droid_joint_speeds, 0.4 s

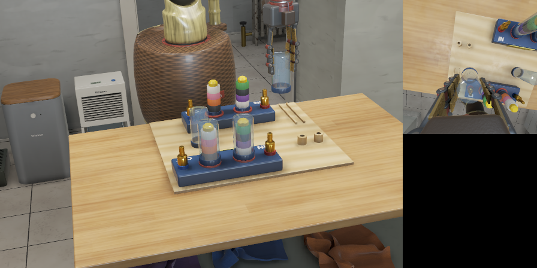R joints 8 13 28 85 -2 52 6, 606 -107 211, 2 -1 -100, -22 -97 0, 53. Torso joints 291. Base. Camera 1724 -1244 769, -72 54 -44, 62 78 -6

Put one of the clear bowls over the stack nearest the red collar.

[0.02, -0.10, -0.02, 0.06, -0.01, 0.07, -0.08, 0.62, 0.000, 0.000, 0.000, 0.000]
